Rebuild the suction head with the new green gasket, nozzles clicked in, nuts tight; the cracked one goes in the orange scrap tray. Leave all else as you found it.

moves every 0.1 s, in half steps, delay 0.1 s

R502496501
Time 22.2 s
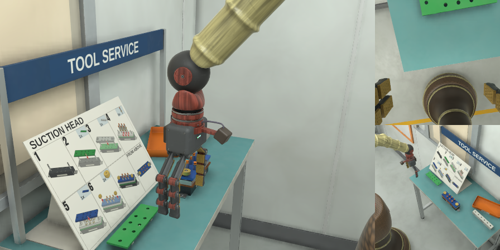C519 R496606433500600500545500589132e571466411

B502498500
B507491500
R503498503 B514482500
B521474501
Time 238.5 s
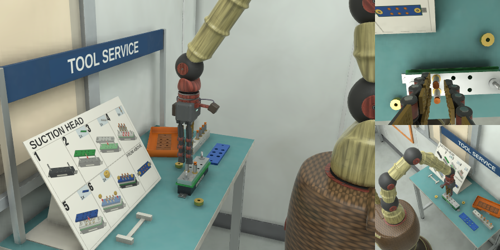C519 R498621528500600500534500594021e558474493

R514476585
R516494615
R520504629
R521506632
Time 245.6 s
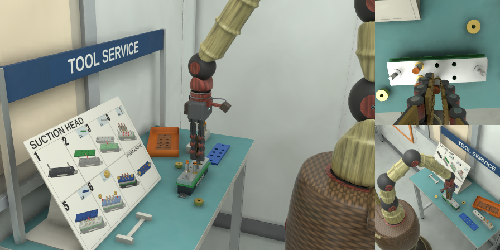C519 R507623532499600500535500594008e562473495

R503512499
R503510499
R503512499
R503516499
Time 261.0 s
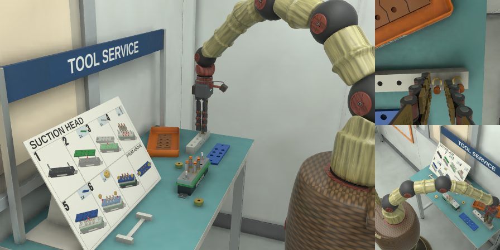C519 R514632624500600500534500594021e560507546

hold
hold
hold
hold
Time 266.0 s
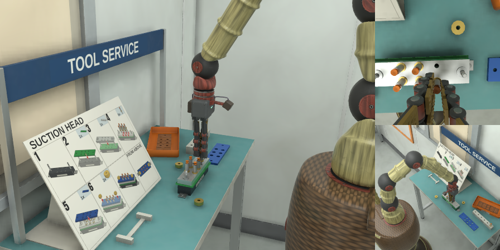C519 R509624540500600500534500594009e562474499

R503512499
R503514499
R503518499
R503518499
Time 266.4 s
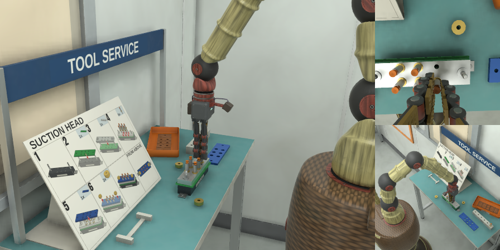C519 R509626540500600500534500594009e561475500

R503516499
hold
hold
R503508499
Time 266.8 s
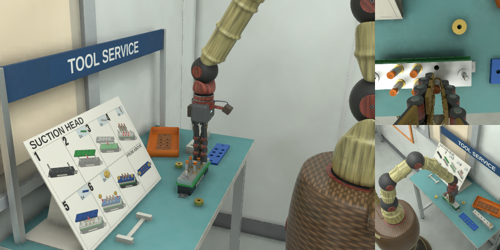C519 R509627540500600500534500594009e561476501

R503502499
R503500499
hold
hold
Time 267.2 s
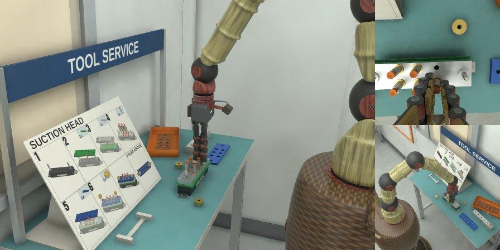C519 R509627540500600500534500594009e561476501

R503496499
hold
hold
hold
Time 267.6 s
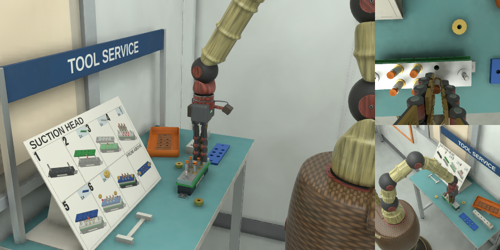C519 R509627540500600500534500594009e561476500

R503496499500500500512
hold
hold
hold
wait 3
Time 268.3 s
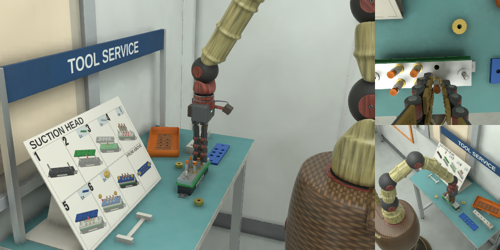C519 R510627540500600500534500594017e561475500

hold
R502496501
R502474501
R501452503
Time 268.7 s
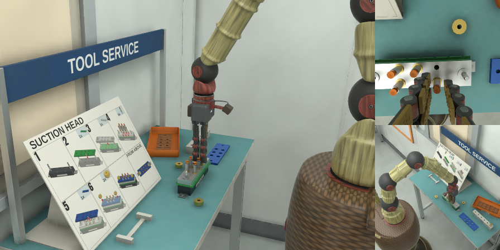C519 R510627540500600500534500594021e561475500

R503444522
R507456547
R510476584
R511494611
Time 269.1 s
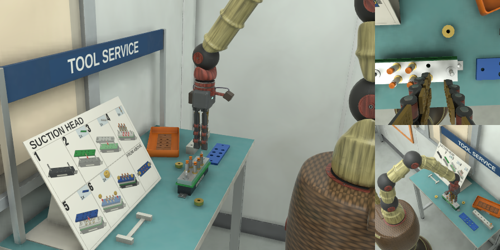C519 R510617546499600500534500594021e565472499

R512502627
R513502629
R516504628
R516504628
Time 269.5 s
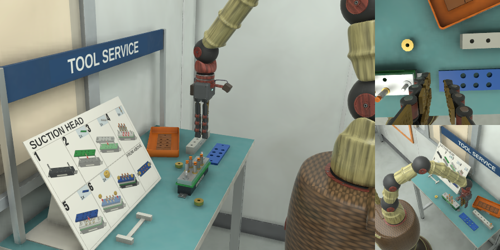C519 R512618572500600499534501594021e564477513

R514504627
R512504627
R512504627
R512504627
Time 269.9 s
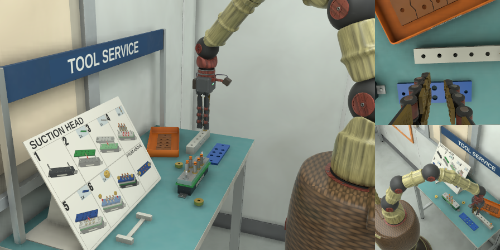C519 R515619599500600499534501594021e563487528

R512504627
R512508620
R510518601
R507530572
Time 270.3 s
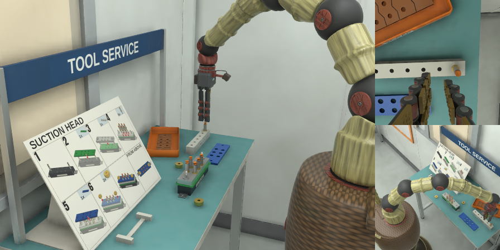C519 R517621625500600499534501594021e563500543

R504536537
R501534511
R499526497
R500522494
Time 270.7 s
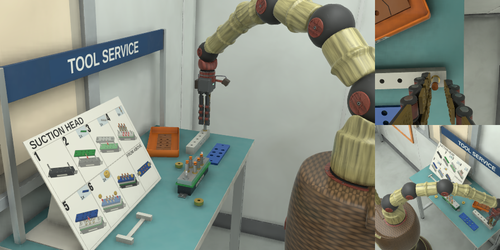C519 R517629633500600500534500594021e562511550

R501512496
hold
hold
hold
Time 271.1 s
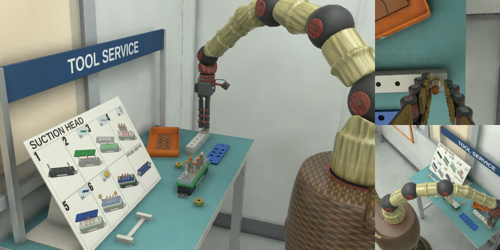C519 R517632633500600500534500594021e562512551

hold
hold
R501496496
R500496494
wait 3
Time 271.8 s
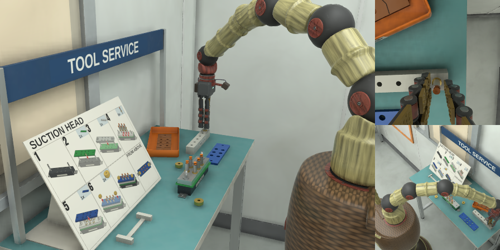C519 R517632632500600500534500594021e561512551

R503496497500500500479
hold
hold
hold
hold
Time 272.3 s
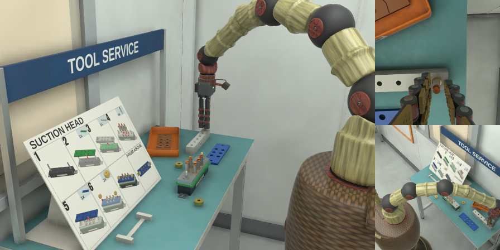C519 R518632632500600500534500594020e562512551

hold
hold
hold
hold
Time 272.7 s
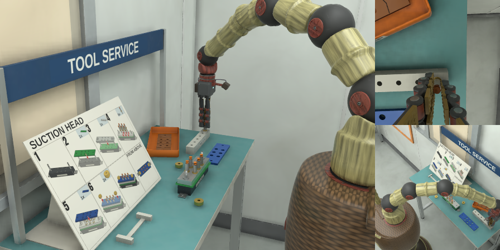C519 R517632632500600500534500594009e562512551

hold
R501482498
R501454498
R498434487
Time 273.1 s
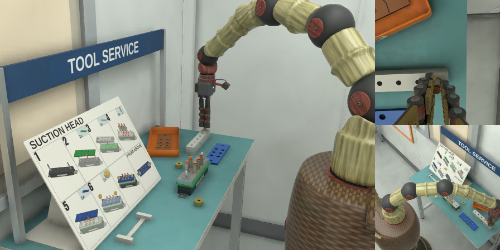C519 R517631632500600500534500594008e562511550

R494436460
R489454427
R484472397
R480484377
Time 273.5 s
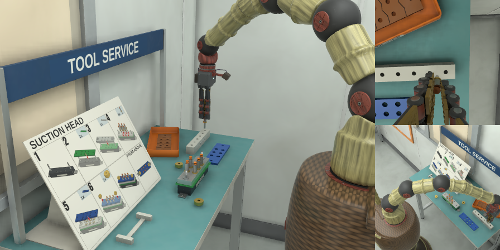C519 R516620625500600501534499594008e563501544

R479488368
R482490367
R482490367
R482492367
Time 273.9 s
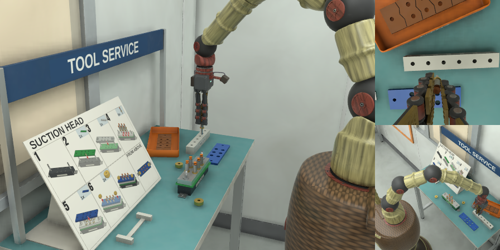C519 R512618599500600501534499594008e562487529

R480490366
R480492366
R480492366
R480492371
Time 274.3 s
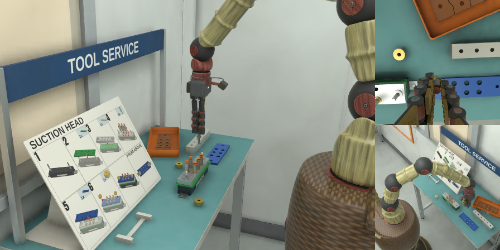C519 R508617572500600501534499594008e562478513

R482494378
R484500397
R489510427
R494514460
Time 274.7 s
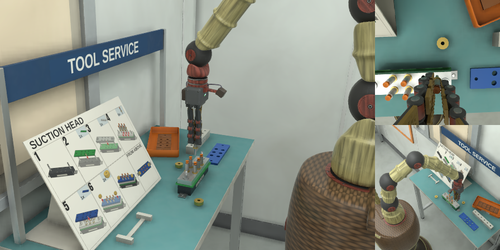C519 R504617547500600501534499594008e562473500

R499508485
R501500498
hold
R502496501500502500500
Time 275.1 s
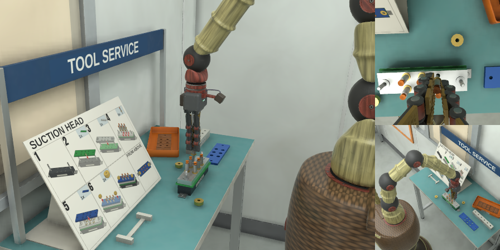C519 R503619542500600500534500594008e561473499

hold
hold
R503498499
R503500499
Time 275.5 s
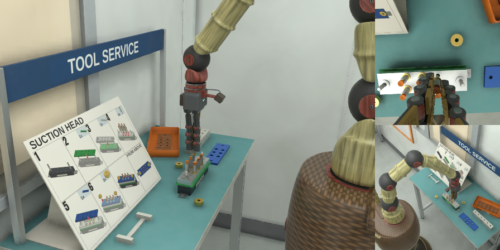C519 R503619542500600500535500594008e561473499

R504504499
R502506501
R502508501
R502508501
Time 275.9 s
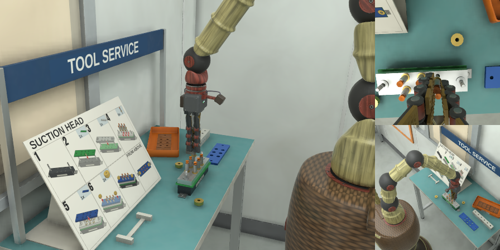C519 R503620542500600500535500594008e561474499

R503508499
R503508499
R503508499
R503508499
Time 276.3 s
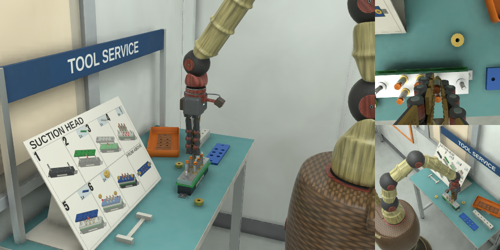C519 R503623542500600500535500594008e560475500

R503510499
R503512499
R503512499
R503510499
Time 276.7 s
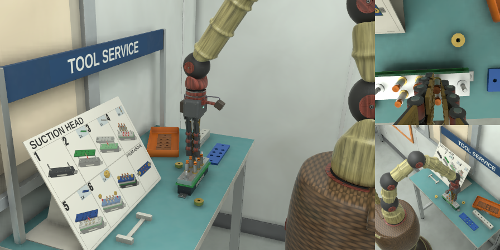C519 R503625542500600500535500594008e559476501

R503514499
R503518499
R503522499
R503526499
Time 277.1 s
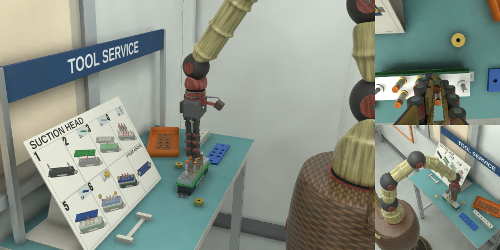C519 R503625542501600500535500594008e558477501

R503526497
hold
hold
R505518497
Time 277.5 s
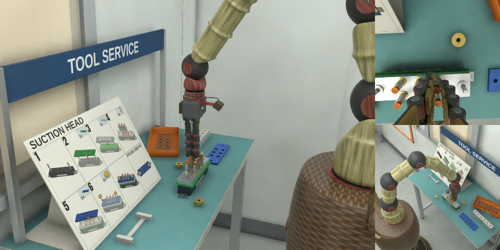C519 R503626542501600500535500594008e557477502

R505498497
hold
hold
R503498499500500500512
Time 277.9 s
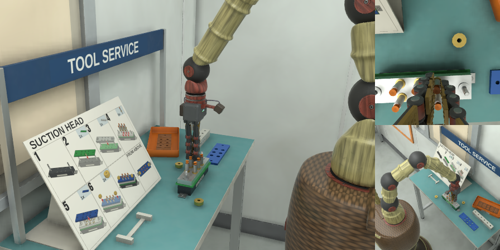C519 R503627542500600500535500594008e558478502

hold
hold
hold
hold
hold
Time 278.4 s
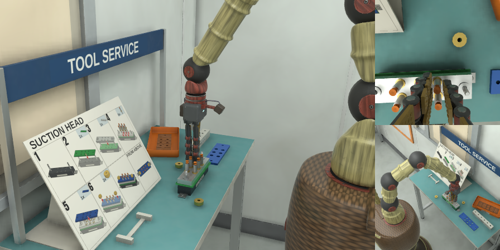C519 R504628542500600500535500594020e557478502

R503492499
R503476499
R503464499
R502460501
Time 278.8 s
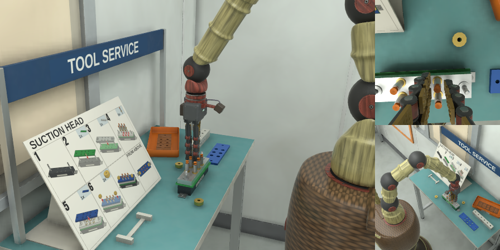C519 R504626542500600500535500594021e558477501

R502468501
R500480500
hold
hold
